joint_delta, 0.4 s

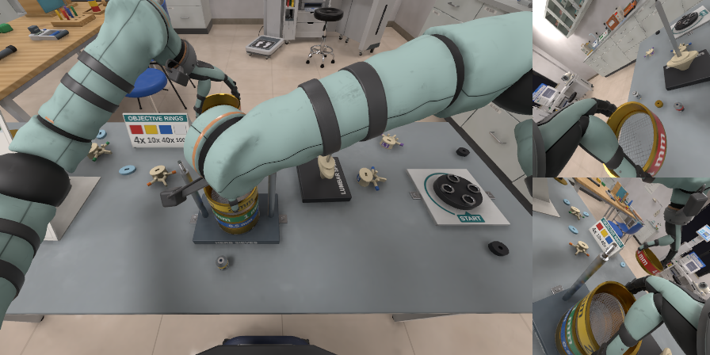R joints 124 35 -88 115 94 -90 125, 460 71 153, 0 0 -100, 97 26 0, 81, tips 12 -16 100, 18 94 101, 4 93 104. L joints 84 42 -31 79 101 -99 29, 659 115 194, 0 0 -100, -71 71 0, 81, tips 13 16 100, 18 -95 101, 3 -93 104. Torso joints 137. Base. Head 0 36. Camera 223 1 476, 62 0 -79, 0 -100 0

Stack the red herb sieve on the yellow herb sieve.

R488499496502483506504500t498508502i499487504m500490502 Lt497492502i499514504m501510501
